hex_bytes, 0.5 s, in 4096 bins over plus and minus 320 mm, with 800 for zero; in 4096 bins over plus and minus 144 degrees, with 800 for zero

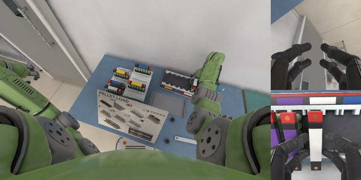R 479 735 461, 2 100 -1, -93 2 36, 24, tips 18 -20 147, 18 20 146, -18 20 147, -18 -20 146. L -518 439 302, -32 87 38, -76 0 -65, 17, tips 18 16 146, 18 -17 147, -18 -17 146, -18 16 146. Base. Head 0 62. Camera 821, 0 88 47, 100 0 0

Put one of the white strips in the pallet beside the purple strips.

81982A7228018017EBC7C8007E880180080E8008008128008007E37FF8007FC7FF800800800DD7800800800800800800800800800800800800800800800800800
